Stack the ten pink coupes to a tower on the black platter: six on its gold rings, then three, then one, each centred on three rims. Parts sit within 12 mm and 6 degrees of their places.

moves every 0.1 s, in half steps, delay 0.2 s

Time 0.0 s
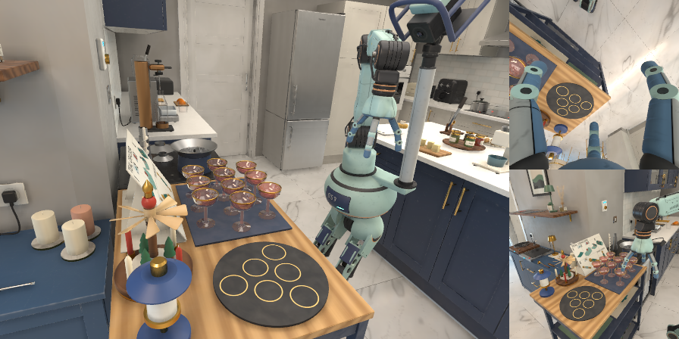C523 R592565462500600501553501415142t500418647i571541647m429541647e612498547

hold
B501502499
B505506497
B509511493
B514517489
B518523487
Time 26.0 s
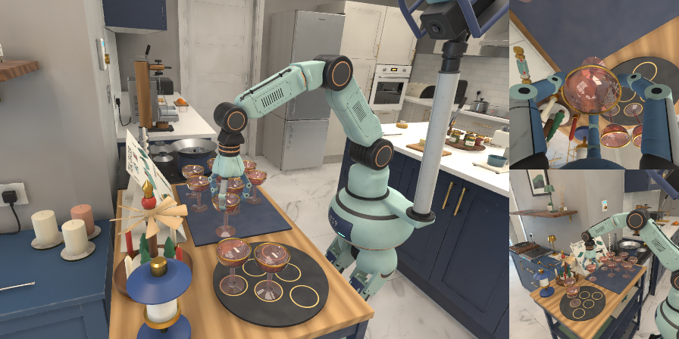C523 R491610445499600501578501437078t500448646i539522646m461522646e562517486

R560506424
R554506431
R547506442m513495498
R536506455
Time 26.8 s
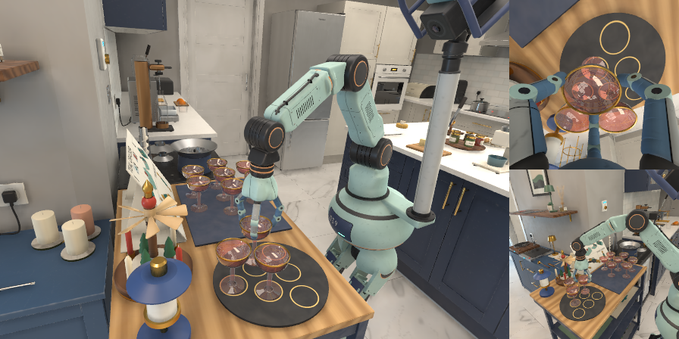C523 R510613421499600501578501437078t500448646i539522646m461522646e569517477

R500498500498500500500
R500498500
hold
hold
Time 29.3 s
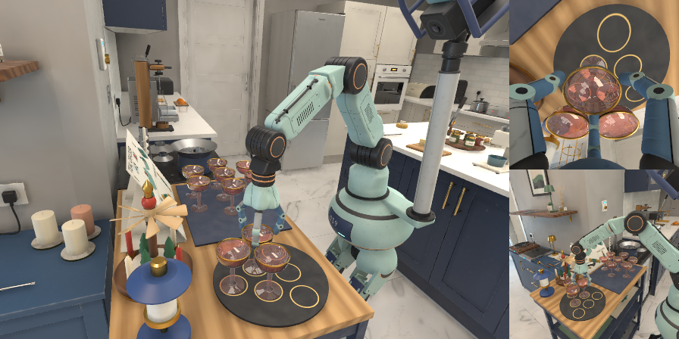C523 R511618419500600500578500437085t500446646i543524647m458524647e568518475

R492458531
R483464562
R475478585
R470490598
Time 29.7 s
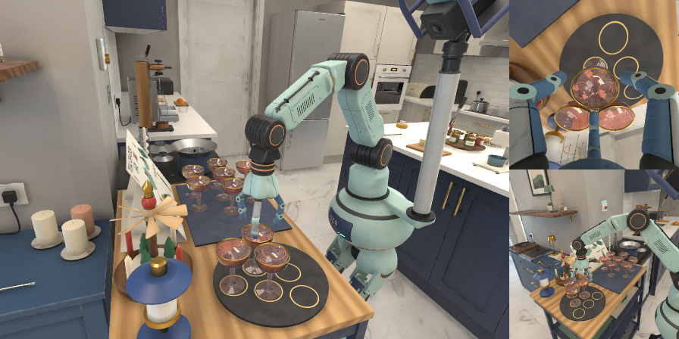C523 R509610426500600500578500437089t500447646i545526647m455526647e570514480

R471496602
R472496600
R471498602
R471498602
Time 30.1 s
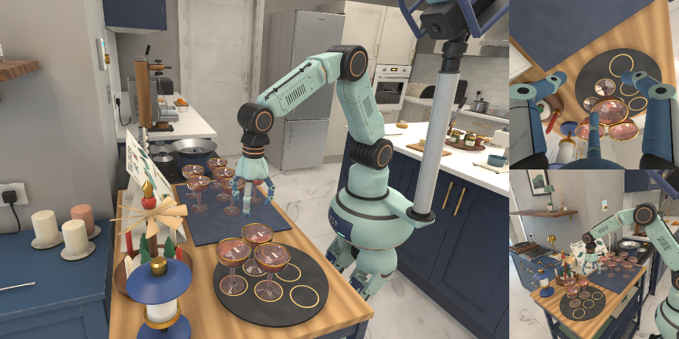C523 R503608447500600499578500437089t500447646i546526647m455526647e571510490

R470500600
R470502600502500500500
R472506598
R472508598
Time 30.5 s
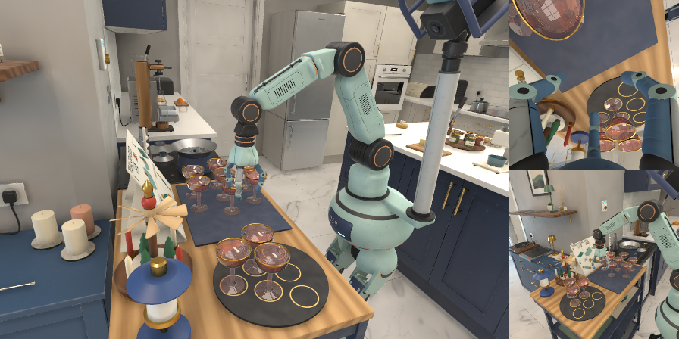C523 R496608470500600499578499437089t500447646i546526647m455526647e570508498

R474510590
R478512575
R483510553
R489508538
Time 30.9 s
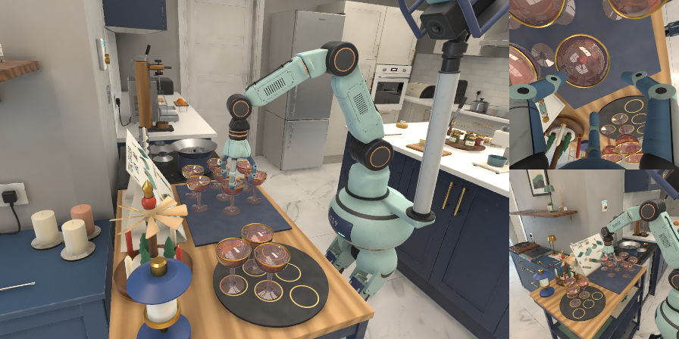C523 R490610489500600499578499437089t500447646i546526647m455526647e567508504

R493504521
R499502506
hold
hold
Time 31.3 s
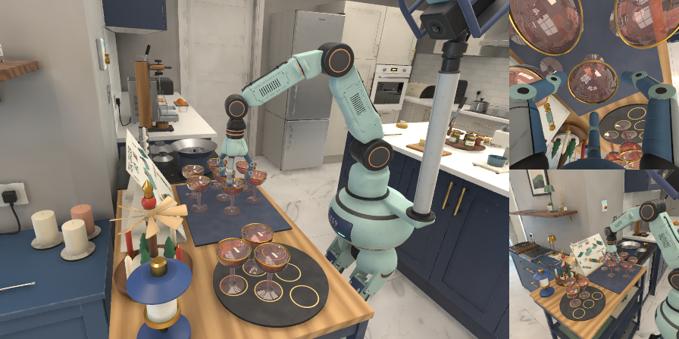C523 R489612495500600500578500437089t500447646i546526647m455526647e566509506

hold
R500510498t500495500i505503500m494503500
R500520498t500494500i506504500m494504500
R500524498
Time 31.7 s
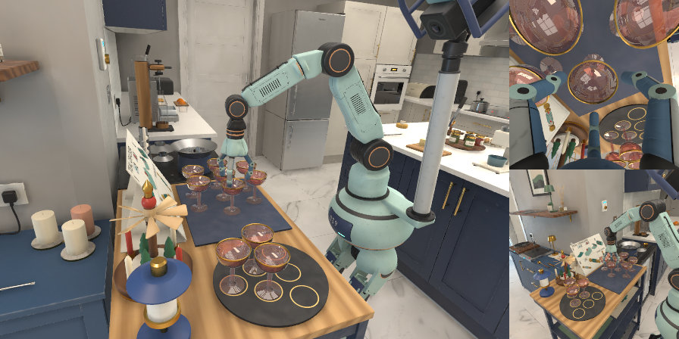C523 R489612494500600500578500437091t500446646i547526647m454527647e566509506

R500524500
R500520500
R500514500
hold
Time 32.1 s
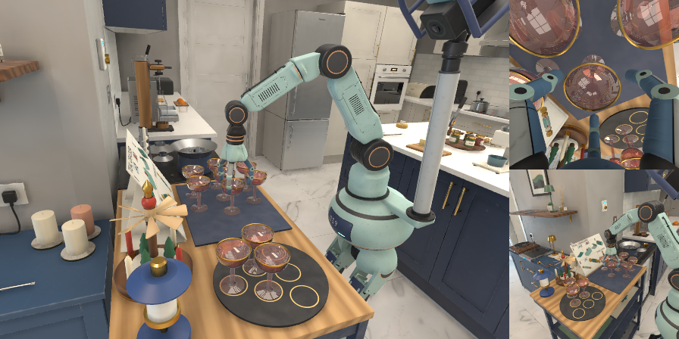C523 R489617494500600500578500437102t500441646i551530647m449530647e564510505

hold
hold
Rt500515500i490494500m510494500
hold
Ri490494500m510494500
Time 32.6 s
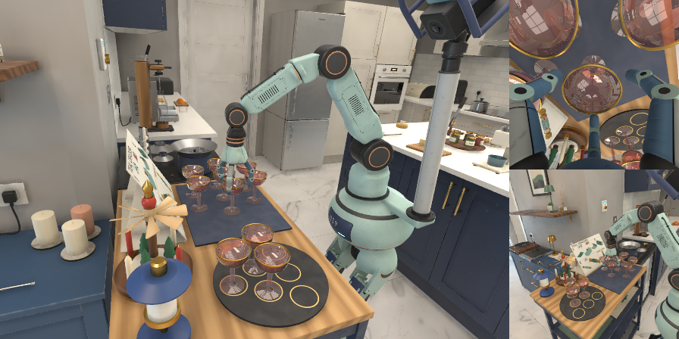C523 R489618494500600500578500437099t500443646i550529647m450529647e563511505

Rt500493500i490494500m510494500
Rt500501500i497498500m503498500
Rt500507499i492496499m507496499
Rt500517498i490495498m510495498
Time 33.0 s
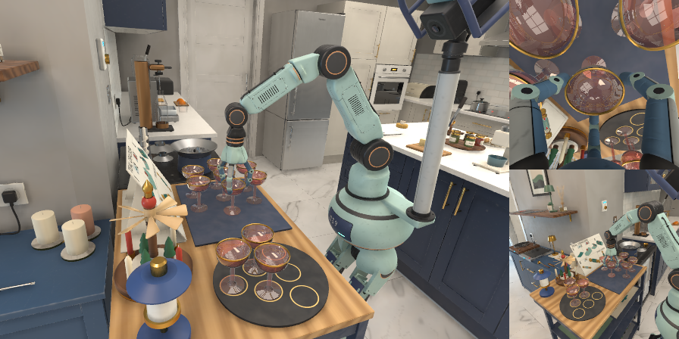C523 R489618494500600500578500437081t500448647i542523647m459523647e563511505

Ri488493498m512493498
R500490500i488492498m512492498
R502470499t500512498i488491498m512491498
R513462482
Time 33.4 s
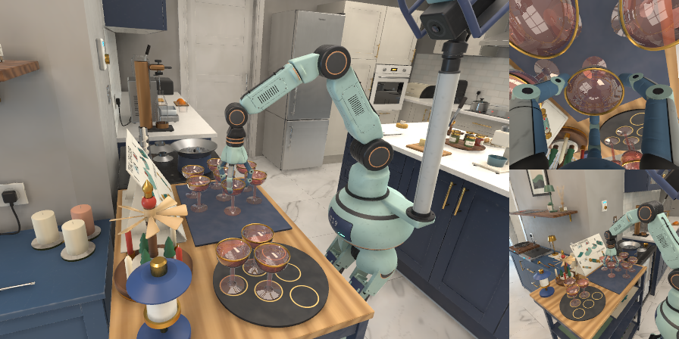C523 R489618494500600500578500437079t500453647i541525647m459524647e564510505

R534466455i489490498m512490498
R552478430
R561488418
R566494415
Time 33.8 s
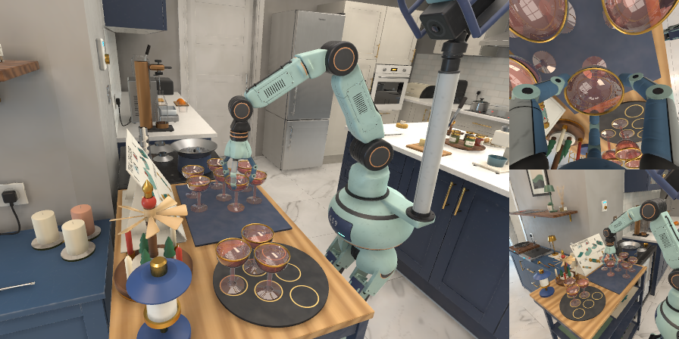C523 R497610483500600500578500437079t500453647i541524647m459524647e571506503

R566496415
R565498417
R566498415t500511499i489490498m511490498
R566496415
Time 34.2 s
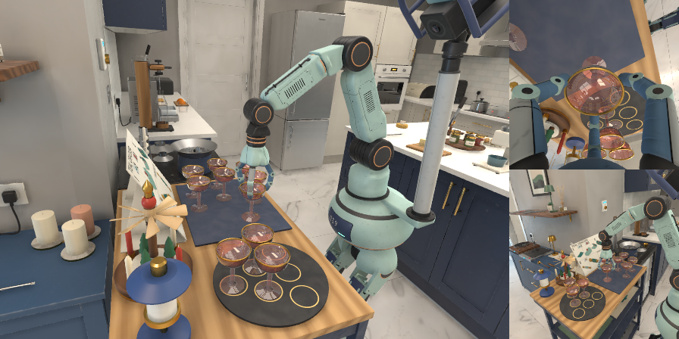C523 R510610467499600501578501437079t500453646i542524647m459524647e579503499

R564496417499502498500
R562498414t500513498m510490498
R558500413
R553502408
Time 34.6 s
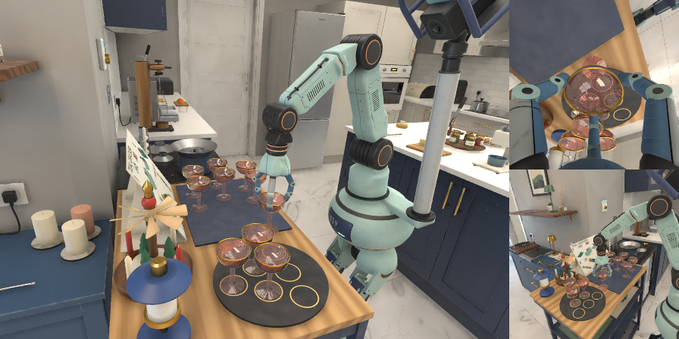C523 R524609448500600501577501437079t500452647i541523647m459523647e583502495

R546504404
R535508408
R520512416t500512498i490490498
R509512430
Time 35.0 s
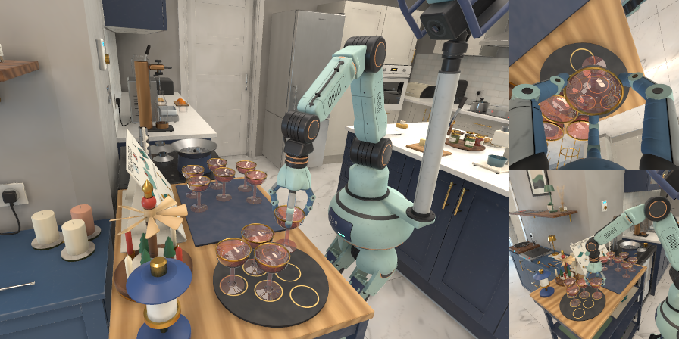C523 R534610428500600501577501437079t500452647i541523647m459523647e583505486

R500510449
R497506470
R498502489
hold
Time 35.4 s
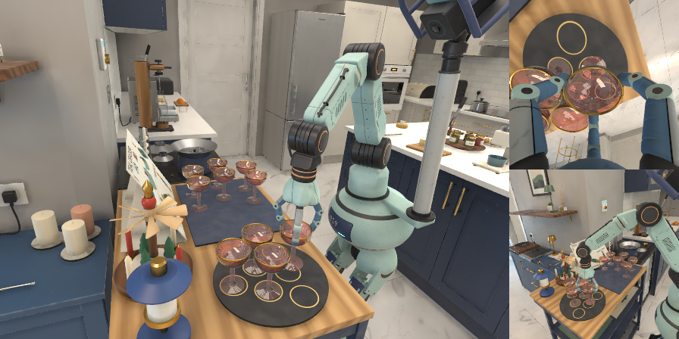C523 R535613416500600501577500437079t500452647i541523647m459523647e580509479

hold
hold
Ri491490498m509490498
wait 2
R494508499500502500500
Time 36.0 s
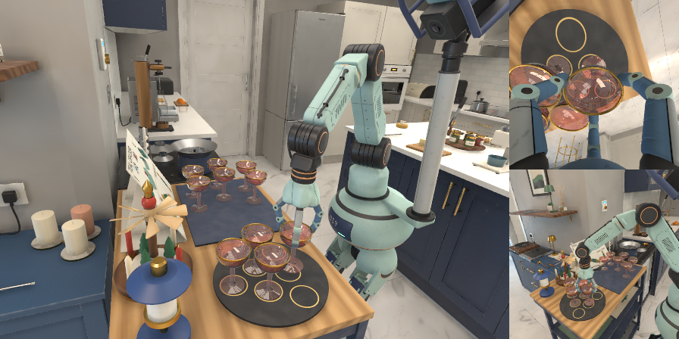C523 R535613416500600500577500437079t500451647i541522647m459522647e580509479

R490518498
R492520498
R496518499
R500514502
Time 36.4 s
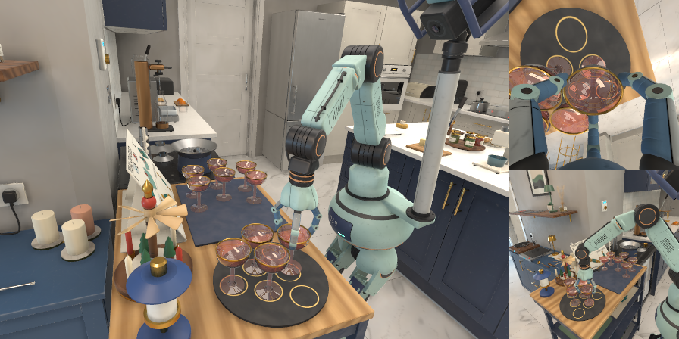C523 R534616415500600500577500436079t500451647i541522647m459522647e579511477

R500508502
R500504500i492490498m509491498
hold
R500500500
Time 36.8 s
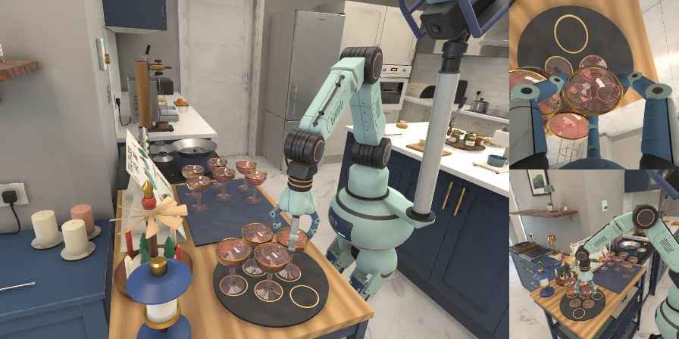C523 R533618416500600500577500436079t500451647i542522646m459522647e578511477

hold
Rt500510499i494493499m506493499
Rt500503500i498498500m502498500
Rt500499500i501501500m499501500
Rt500497500i503502500m497502500
Rt500496500i504502500m496502500
hold
Rt500499500
Ri501501500m498502500
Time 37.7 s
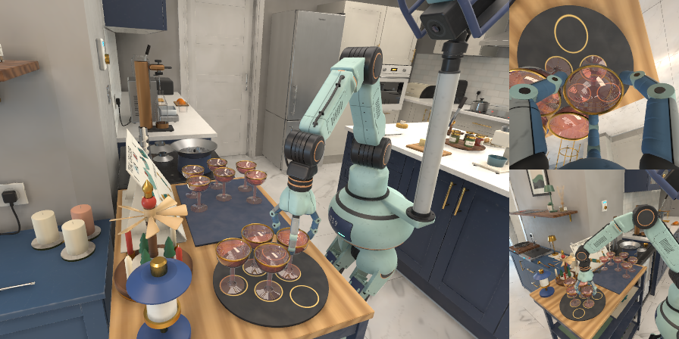C523 R533618416500600500577500436088t500446647i546524647m455524647e578511477

R500498500i500502500
R500480500
R499462506
R491460537500502500500
R482468572500508500500
R478480598500518500500
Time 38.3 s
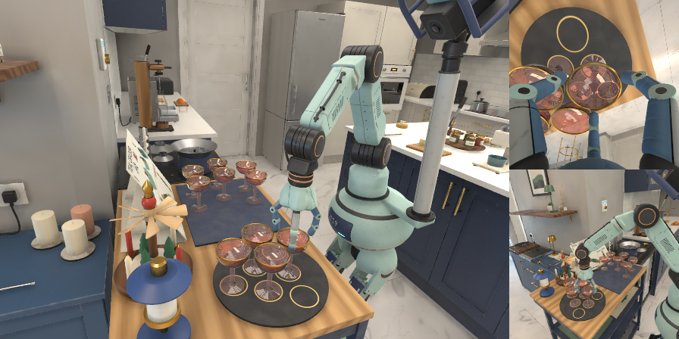C523 R533613417500600500577500436090t500447647i546526647m454526647e580508480

R476492605500528500500
R475496603502534500500i500501500
R476496599502536500500
R478498600502536500500
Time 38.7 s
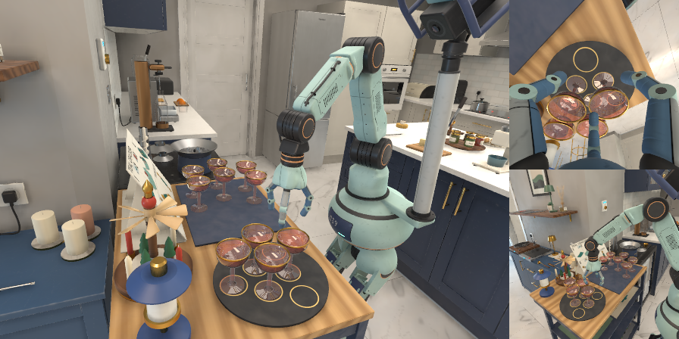C523 R528609438500600499565500424090t500447647i546526647m454526647e584503493

R477498602502538499500
R478498600502538499500
R476498599502538500500
R476498599502538500500
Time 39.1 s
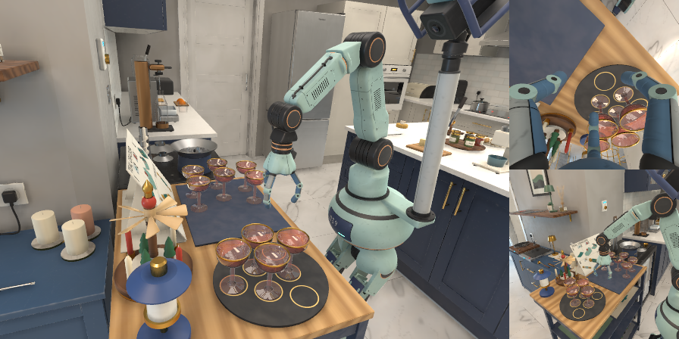C523 R523608460500600500542500409090t500447647i545526647m454526647e586500501

R475498601502538500500
R475500601502538500500
R475502601502538500500
R476504599502534500500
